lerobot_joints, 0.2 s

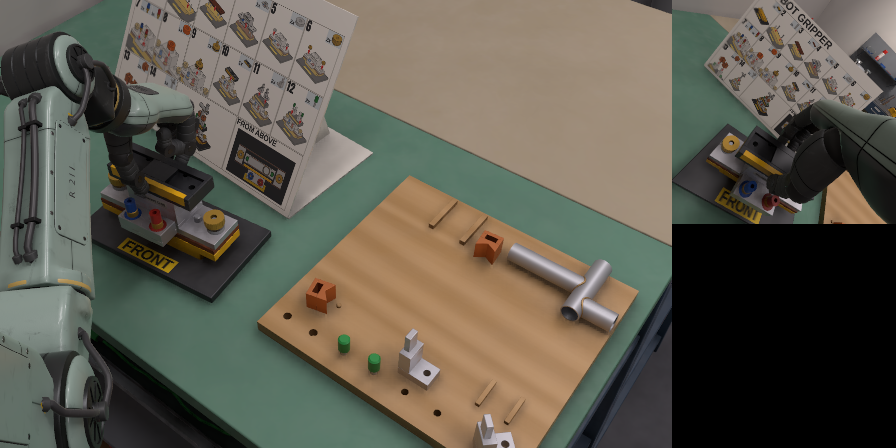R joints -28 17 95 -23 -83 34, 635 224 131, 0 -2 -100, 99 -17 0, 46, tips 20 24 148, 31 89 150, 8 89 150, -14 51 67. Torso joints 807. Base. Camera 15 -265 819, 64 25 -73, 36 -93 -1
{"j1.pos": -28.1, "j2.pos": 17.4, "j3.pos": 95.1, "j4.pos": -22.7, "j5.pos": -82.8, "j6.pos": 34.5, "grip.pos": 40, "thumb_x.pos": 19.8, "thumb_y.pos": 23.8, "thumb_z.pos": 148.4, "index_x.pos": 30.7, "index_y.pos": 88.9, "index_z.pos": 149.9, "middle_x.pos": 8.4, "middle_y.pos": 89.1, "middle_z.pos": 150.0, "ring_x.pos": -13.6, "ring_y.pos": 51.3, "ring_z.pos": 67.5, "t1.pos": 807.1, "forward.pos": 0.0, "left.pos": 0.0, "turn_left.pos": 0.0}

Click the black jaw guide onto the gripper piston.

{"j1.pos": -28.1, "j2.pos": 17.4, "j3.pos": 95.2, "j4.pos": -22.7, "j5.pos": -82.9, "j6.pos": 34.4, "grip.pos": 43, "thumb_x.pos": 19.8, "thumb_y.pos": 22.3, "thumb_z.pos": 147.9, "index_x.pos": 30.9, "index_y.pos": 91.2, "index_z.pos": 150.2, "middle_x.pos": 8.5, "middle_y.pos": 91.1, "middle_z.pos": 150.3, "ring_x.pos": -13.5, "ring_y.pos": 50.4, "ring_z.pos": 68.0, "t1.pos": 807.2, "forward.pos": 0.0, "left.pos": 0.0, "turn_left.pos": 0.0}
